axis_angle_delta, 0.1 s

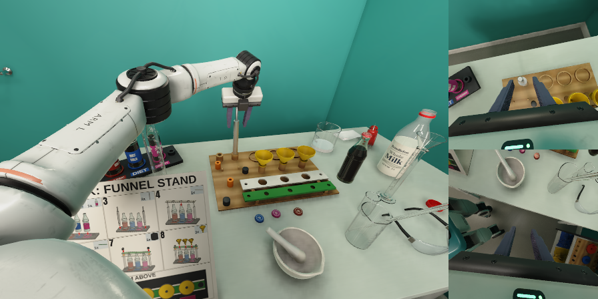R 377 -190 197, 12 17 -98, 81 -59 0, 42. L 707 402 188, 31 29 -91, 68 -73 0, 52. Base. Head 36 35. Camera 141 52 528, 66 48 -57, 59 -81 0

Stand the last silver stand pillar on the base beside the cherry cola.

right position: 0.0 0.0 0.0
left position: 0.6 0.6 -1.7; rotation: 0.32 -0.94 0.12 0.1
base: 0.0 0.0 0.0
